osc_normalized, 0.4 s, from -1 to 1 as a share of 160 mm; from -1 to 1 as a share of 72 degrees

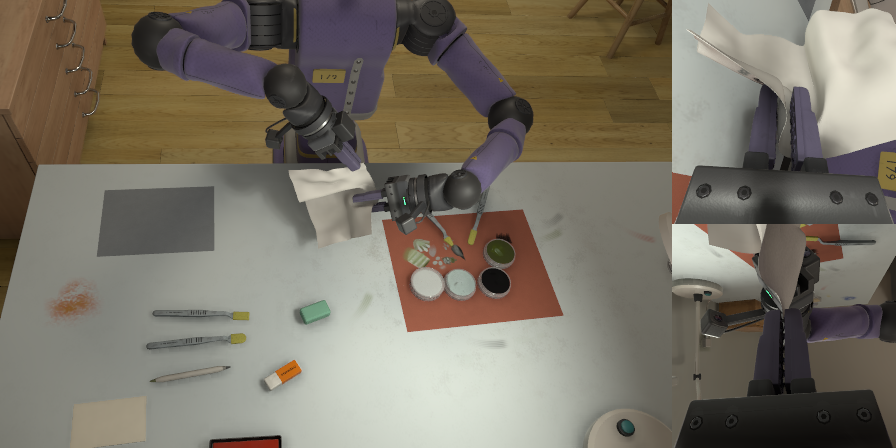R 375 -10 212, 18 63 -75, -98 20 -7, 1. L 391 15 115, -16 -89 -42, -60 -25 76, 9. Camera 983 -156 958, -54 12 -83, 8 99 9

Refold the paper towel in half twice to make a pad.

[-0.003, -0.001, 0.038, 0.000, 0.000, 0.000, 1.00, 0.014, -0.007, 0.046, -0.025, -0.138, -0.065, 0.72]
